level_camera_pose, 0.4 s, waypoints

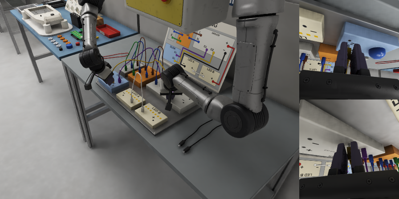R 82 641 847, -1 88 47, -100 0 -2, 11. L -207 632 956, 31 89 33, -73 0 68, 11. Base. Camera 714, -1 62 79, 100 1 0
R521660462499588547400500498011 L448658489531589533427500568011 B500500500

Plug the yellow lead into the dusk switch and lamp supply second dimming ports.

R521661461499589546400500498000 L448658489531589533427500568000
